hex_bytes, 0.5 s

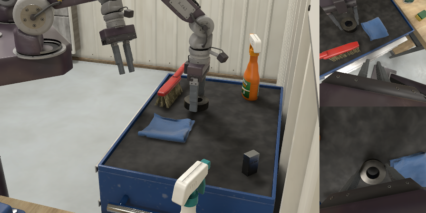R 125 581 1168, 0 100 0, -33 0 -94, 82. L -112 494 1237, 23 91 -36, -84 0 -54, 25. Camera 626, 0 46 89, 100 0 0

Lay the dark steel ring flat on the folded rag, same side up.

7D78477918007FE81C5A08008017FF800800800C63
